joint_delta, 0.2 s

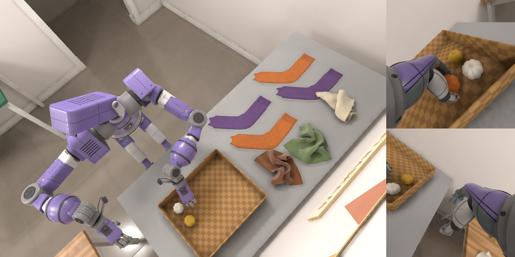R joints -31 97 70 118 75 -67 39, 491 -342 212, 0 0 -100, 100 0 0, 75, tips 16 2 124, 22 91 125, 4 92 125, -12 92 122. L joints 97 20 -80 97 36 -75 62, 556 -40 45, 0 0 -100, -96 27 0, 46, tips 15 -13 124, 21 -73 125, 4 -75 125, -12 -69 122. Torso joints 384. Base. Camera 887 25 1311, -42 17 -89, 68 71 -19

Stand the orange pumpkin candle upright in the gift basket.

R499500499500499502501501t500500500i500500500m500500500r500500500 L495500484491490517510485t500487499i500505499m500506499r500500500 T501 B500500500
